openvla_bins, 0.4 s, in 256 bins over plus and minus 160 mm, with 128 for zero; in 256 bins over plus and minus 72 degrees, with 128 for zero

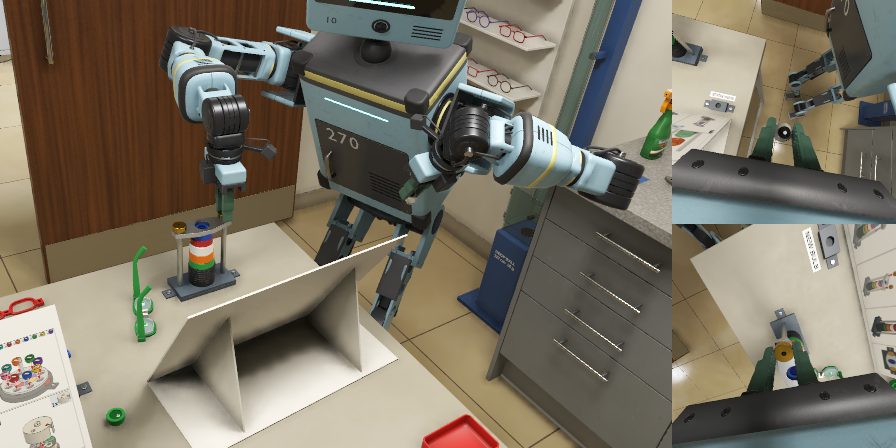R -222 -26 1321, -10 83 55, 44 53 -72, 25. L 151 -66 1326, -39 44 81, 81 -24 53, 23. Base. Camera 888, 12 -83 -54

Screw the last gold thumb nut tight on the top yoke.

128 128 128 119 204 179 28 128 128 128 128 128 128 32 128 128 128
